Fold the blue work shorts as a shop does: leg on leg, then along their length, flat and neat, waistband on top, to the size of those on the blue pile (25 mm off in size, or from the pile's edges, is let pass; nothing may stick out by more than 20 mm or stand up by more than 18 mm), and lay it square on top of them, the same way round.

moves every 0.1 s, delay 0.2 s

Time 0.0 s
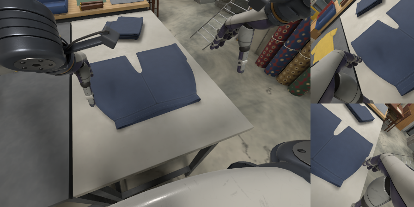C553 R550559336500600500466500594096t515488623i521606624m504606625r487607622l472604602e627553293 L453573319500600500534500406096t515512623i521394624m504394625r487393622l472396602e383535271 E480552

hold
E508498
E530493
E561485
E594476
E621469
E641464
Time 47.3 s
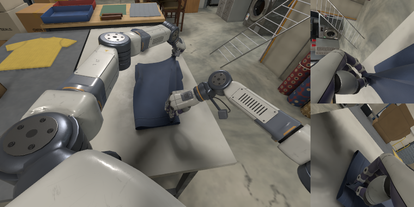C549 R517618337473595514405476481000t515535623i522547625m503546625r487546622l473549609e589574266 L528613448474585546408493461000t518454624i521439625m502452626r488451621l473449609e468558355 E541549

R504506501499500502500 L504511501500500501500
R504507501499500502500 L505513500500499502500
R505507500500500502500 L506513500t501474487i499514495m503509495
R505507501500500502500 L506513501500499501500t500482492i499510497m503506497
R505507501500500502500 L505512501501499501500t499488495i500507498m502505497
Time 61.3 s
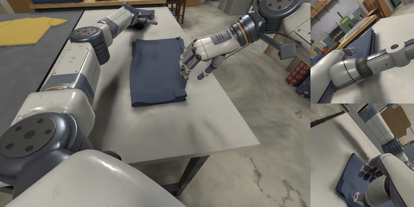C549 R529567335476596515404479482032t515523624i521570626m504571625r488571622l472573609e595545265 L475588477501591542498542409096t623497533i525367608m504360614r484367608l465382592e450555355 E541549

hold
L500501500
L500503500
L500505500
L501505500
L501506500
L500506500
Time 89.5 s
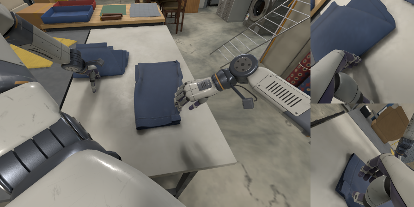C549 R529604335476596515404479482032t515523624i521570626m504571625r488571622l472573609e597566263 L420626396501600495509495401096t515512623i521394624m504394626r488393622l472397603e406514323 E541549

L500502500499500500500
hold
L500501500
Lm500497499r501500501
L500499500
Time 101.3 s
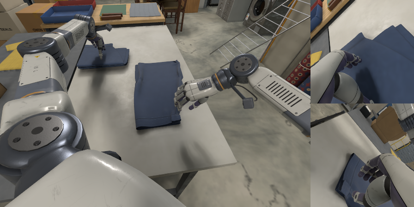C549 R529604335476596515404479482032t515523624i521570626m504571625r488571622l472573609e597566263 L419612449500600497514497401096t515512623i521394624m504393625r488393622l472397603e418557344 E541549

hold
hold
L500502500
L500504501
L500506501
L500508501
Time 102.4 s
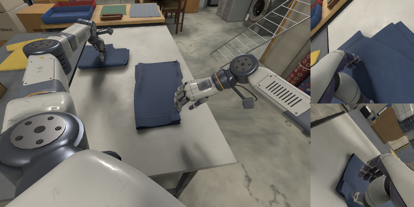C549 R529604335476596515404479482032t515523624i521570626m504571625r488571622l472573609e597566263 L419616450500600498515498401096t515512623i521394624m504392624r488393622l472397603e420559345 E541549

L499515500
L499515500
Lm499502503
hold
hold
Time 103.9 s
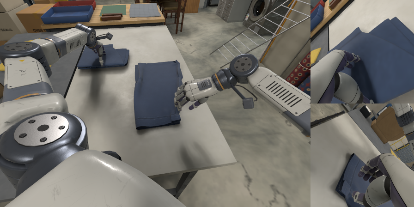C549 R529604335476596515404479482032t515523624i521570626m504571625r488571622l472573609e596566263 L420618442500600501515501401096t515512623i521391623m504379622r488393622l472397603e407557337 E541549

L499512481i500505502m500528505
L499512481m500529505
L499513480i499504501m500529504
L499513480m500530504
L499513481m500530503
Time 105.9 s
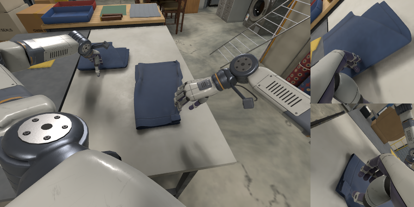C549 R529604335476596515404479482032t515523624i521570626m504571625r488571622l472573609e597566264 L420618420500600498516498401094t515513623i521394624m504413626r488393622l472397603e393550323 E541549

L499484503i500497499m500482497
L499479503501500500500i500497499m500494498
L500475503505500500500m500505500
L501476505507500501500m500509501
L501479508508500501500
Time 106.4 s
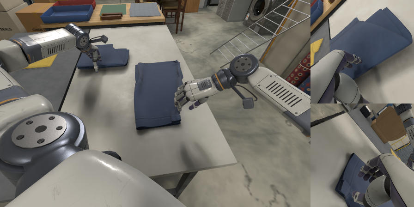C549 R529604335476596515404479482032t515523624i521570626m504571625r488571622l472573609e597566262 L420612420500600497516497401096t515512623i521396625m504384624r488393622l472397603e392550320 E541549

L501485509506501501500
L500489507505500501500
hold
L500498501
hold
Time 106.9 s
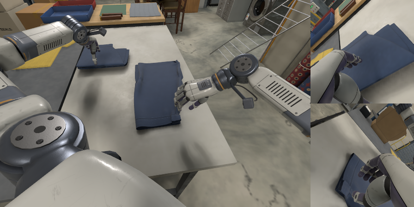C549 R529604335476596515404479482032t515523624i521570626m504571625r488571622l472573609e597566263 L420602424499600509515509402096t515513623i521395624m504393625r488393622l472397603e391550319 E541549

hold
hold
Lt514504499i501493497m500489498r498488495l498495497
Lt513514494i502494498m500486496r498487495l497496498
Lt513516493i502494498m500486496r498487494l497496498
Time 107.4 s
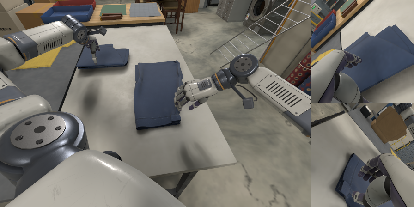C549 R529604335476596515404479482032t515523624i521570626m504571625r488571622l472573609e597566263 L420601425499599510515510402096t516513623i521395624m504393625r488393622l472397603e391550319 E541549

Lt512514491i501494498m500486495r498487493l497496497
Lt511508493i500494497m500489495r499488492
Lt512505495m500491496r499490493l498496497
Lt508502497i501492496m500493497l499496497
Lt507502497i501492495
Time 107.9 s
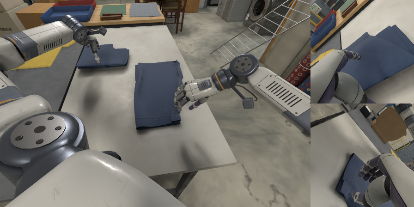C549 R529604335476596515404479482032t515523624i521570626m504571625r488571622l472573609e597566263 L420601425499599510515510402096t538531612i523385620m504370618r485370610l468393600e391550319 E541549

Lt512503494i501493496m500496498l499496497
Lt512500495i501493495m500496498l499496497
Lt512499495i501492494m500496498l499496497
Lt511499495i500495496l499496497
Lt506500498l499496497
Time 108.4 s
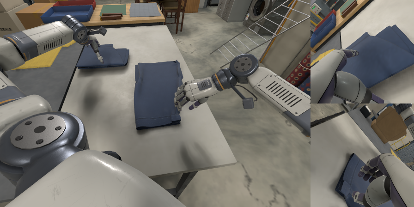C549 R529604335476596515404479482032t515523624i521570626m504571625r488571622l472573609e597566263 L420601425499599510515510402096t555532607i524375614m504362614r484367608l467388597e391550319 E541549

L500500502t504500499i500495496l499497497
L500501504501501500500t507500496l499497497
L500501507502501500500t511501492i501495496
L501501508503500500500t511501492i501495496
L501501509503500501500t510499493
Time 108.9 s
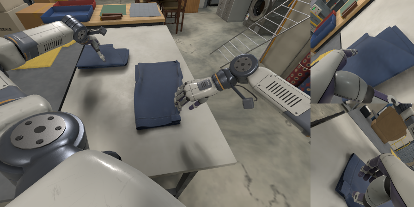C549 R529604335476596515404479482032t515523624i521570626m504571625r488571622l472573609e597566263 L420601426499599511515511402096t568529603i524371611m504360614r484367608l466383593e391550320 E541549

L500502510503501501500t510498492
L499502510503501501500t511498492
L500502509503501500500t508498494
L501502509503500500500t507499494
L501502509503500500500t509499490
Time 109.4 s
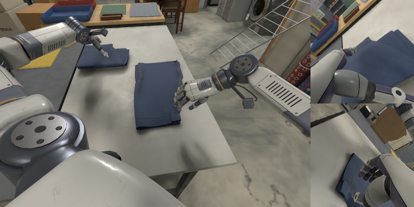C549 R529604335476596515404479482032t515523624i521570626m504571625r488571622l472573609e597566263 L420602431498599516513516402096t586524592i525366608m504360614r484367608l465382592e393551322 E541549

L500503509503500501500t509498490
L499503509504501501500t510497489
L500503509t509496490
L500503509503500500500t508496490
L501503510504500500500t508497487
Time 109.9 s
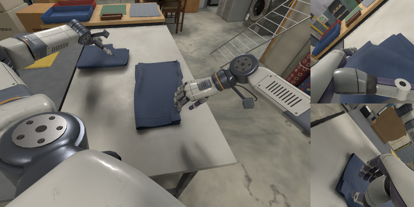C549 R529604335476596515404479482032t515523624i521570626m504571625r488571622l472573609e597566263 L420603436497598522512522403096t600520579i525366608m504360614r484367608l465382592e395552324 E541549

L500504509504501501500t507497487
L500504508503501501500t506496488
L500504508503500500500t506496490
L500505509504500500500t504496492
L500505509504500501500t503498492
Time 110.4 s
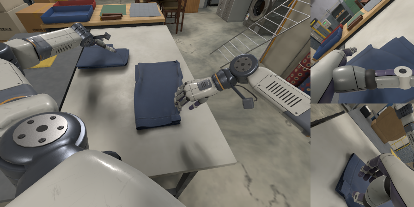C549 R529604335476596515404479482032t515523624i521570626m504571625r488571622l472573609e597566263 L420605441497596527511527404096t611514562i525366608m504360614r484367608l465382592e397553327 E541549

L501505508503500500500t503500488
L500506507503500500500
L499506507503500501500t503497492
L500506508503501501500t503496491l499499499
L500506508503501500500t503496489
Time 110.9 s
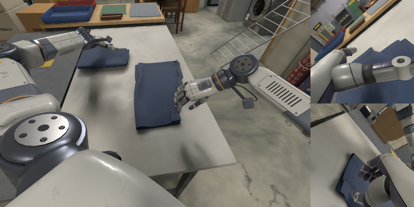C549 R529604335476596515404479482032t515523624i521570626m504571625r488571622l472573609e597566263 L420608446496594533511533406096t618507547i525366608m504360614r484367608l466382592e399554329 E541549

L501507508503500500500t502496487
L500507507503500500500
L500507507503500500500
L500505506503500501500
L500503504
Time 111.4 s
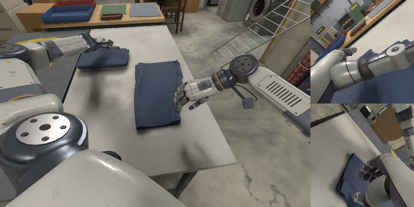C549 R529604335476596515404479482032t515523624i521570626m504571625r488571622l472573609e597566263 L421611450496593538510538408096t622499533i525366608m504360614r484367608l465381591e402555332 E541549

L500502502501500500500
hold
L500500500
hold
L500500500
L500503499
L500507498499500500500
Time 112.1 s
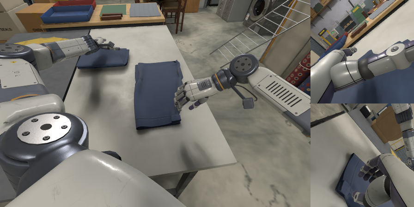C549 R529604335476596515404479482032t515523624i521570626m504571625r488571622l472573609e597566263 L421613452496591541510541409096t622499531i525366608m504360614r484367608l465381591e403556333 E541549

L500512497498500500500
L500516496497500500500
L501517496
L501517496498500499500
L500513497498500499500
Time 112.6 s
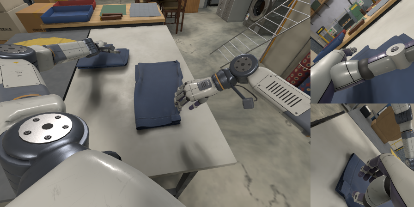C549 R529604335476596515404479482032t515523624i521570626m504571625r488571622l472573609e597566263 L421618450496593538510538408096t622499531i525366608m504360614r484367608l465381591e404557334 E541549

L500509497498500500500
L500505498
hold
hold
L500502500
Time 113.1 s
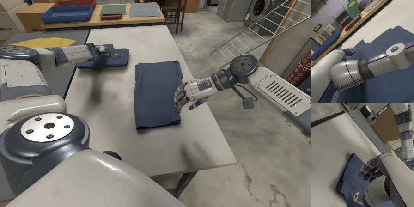C549 R529604335476596515404479482032t515523624i521570626m504571625r488571622l472573609e597566263 L421624449496593535510536407096t622499531i525366608m504360614r484367608l465381591e405558334 E541549

L500504500
L500507500
L500508500
L500509500
L500509500
L501510500m501502502
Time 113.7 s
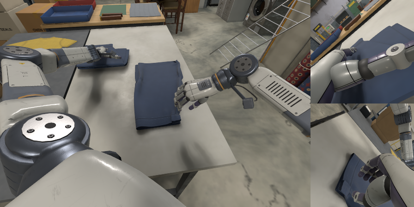C549 R529604335476596515404479482032t515523624i521570626m504571625r488571622l472573609e597566263 L421626449496593535510536407096t622499531i525366608m504360614r484367608l465381591e405559335 E541549

L501511501500500500500i500499499m501505504
L500511501i500498497m501509506r500501501
L500511500i500496496m501512509r500502503
Lm501513509r500504504
Li499495496r500505505
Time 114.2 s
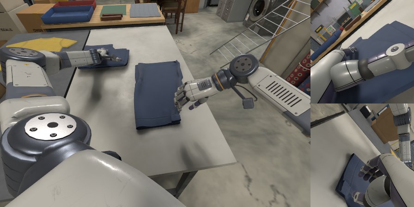C549 R529604335476596515404479482032t515523624i521570626m504571625r488571622l472573609e597566263 L421629450496592538510538408096t622499531i525365607m504357611r484365607l465381591e406560336 E541549

Li500499499r500506505
Li500504503m501513508r499505503
L501511499i500505505r499499499
L501511497i500504504m500513508r498496496
L501510495m500512508r498496496
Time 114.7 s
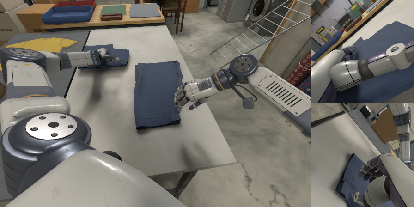C549 R529604335476596515404479482032t515523624i521570626m504571625r488571622l472573609e597566264 L420629450495592539510539409096t622499531i525363604m504359612r484366609l465381591e406561336 E541549

L501510493m500511508r499496495
L501509490i501500500m500511508r501502501
L501508488i501499499r501504503
L501507488i501499499m500512509r501504504
L501507488m499512509r501505505
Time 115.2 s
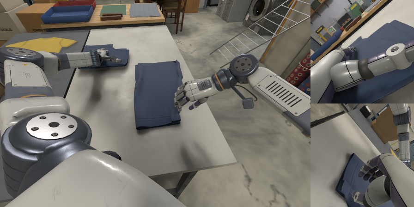C549 R529604335476596515404479482032t515523624i521570626m504571625r488571622l472573609e597566263 L421630448496592539510539408096t622499531i525364605m504355610r483362604l465381591e405560335 E541549

L501508489r502506506
L501508489m498512509r502508507
L501507489r503511508
L501507488
L500508488
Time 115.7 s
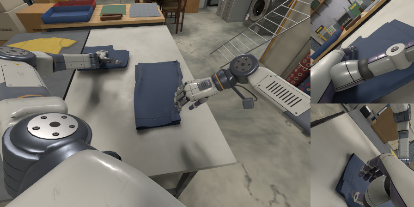C549 R529604335476596515404479482032t515523624i521570626m504571625r488571622l472573609e597566263 L421630443495592538510538408096t622499531i526362604m504354609r484363606l465381591e402558332 E541549

L501508489i500499499r502511508
L501508489r501512508
L500508490m498512509
L500508492r500512508
Lr500512508
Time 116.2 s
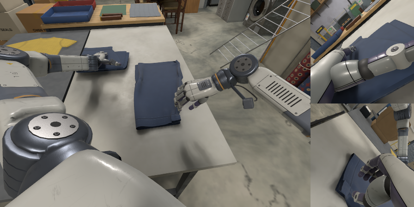C549 R529604335476596515404479482032t515523624i521570626m504571625r488571622l472573609e597566263 L421629439495592538510539408096t622499531i526362604m504355610r485364607l465381591e399555330 E541549

L500509496
Lr501512508
hold
Lr502512508
L500509495
L500509493r502512508
L500509491
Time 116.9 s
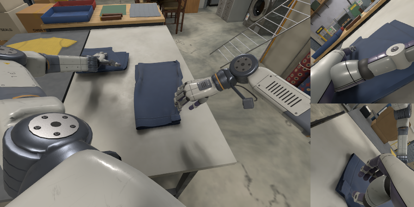C549 R529604335476596515404479482032t515523624i521570626m504571625r488571622l472573609e597566263 L421629437495592538509539408096t622499531i526362604m504356610r484365607l465381591e399555329 E541549

L500509489r503512508
L501509488
L501509488r502511508
L501509489
L500509489
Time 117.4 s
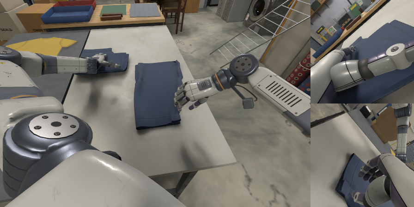C549 R529604335476596515404479482032t515523624i521570626m504571625r488571622l472573609e597566263 L421629434495592539510539408096t622499531i526362604m504356611r484365607l465381591e397553327 E541549

L501509488
L501509488r501511508
L501509490
L500509492
hold
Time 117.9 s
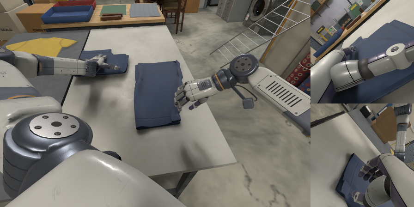C549 R529604335476596515404479482032t515523624i521570626m504571625r488571622l472573609e597566263 L422629429495592539510539408096t622499531i526362604m504356610r484365607l465381591e395552325 E541549

Lr501511507
Lr501510507
hold
Lr501512508
L500509494
L500509490
L500509485
L500509482e494497493
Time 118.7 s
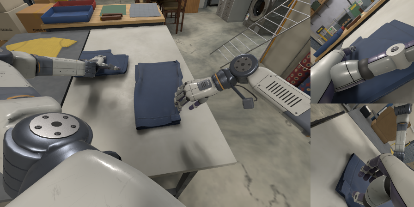C549 R529604335476596515404479482032t515523624i521570626m504571625r488571622l472573609e597566263 L422629428495592539509539408096t622499531i526362604m504355610r484365607l465381591e395551324 E541549

L501509481e493498491
L501509481
L500509481
L500509480
L500508480
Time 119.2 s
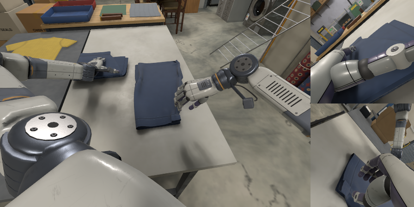C549 R529604335476596515404479482032t515523624i521570626m504571625r488571622l472573609e597566263 L422629421495592539509539408096t622499531i526362604m504356610r484365607l465381591e392549320 E541549

L501509481
L500509481r502511508
L500509481
L501508480
L501508480
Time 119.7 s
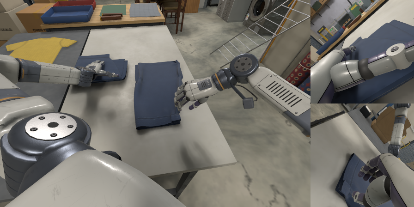C549 R529604335476596515404479482032t515523624i521570626m504571625r488571622l472573609e597566263 L422629413495592539509539409096t622499531i526362604m504356610r484365607l465381591e389546316 E541549

L501509481r502512508
L500509481
L501509480
L501508480
L500508481
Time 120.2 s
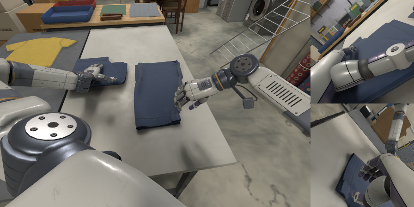C549 R529604335476596515404479482032t515523624i521570626m504571625r488571622l472573609e597566263 L423629404495592539509539409096t622499531i526362604m504355610r484365607l465381591e387544312 E541549

L500509482
L501508481r501512508
L501508481
L501508480r500512508
L501508481r500511508
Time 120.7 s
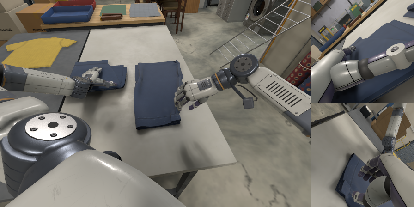C549 R529604335476596515404479482032t515523624i521570626m504571625r488571622l472573609e597566263 L423629396495592539509540409096t622499531i526362604m504356611r484366607l465381591e385542308 E541549

L501508481
L500508481
L500508481r502511508
L501508482r502510507
L501508481r502510507
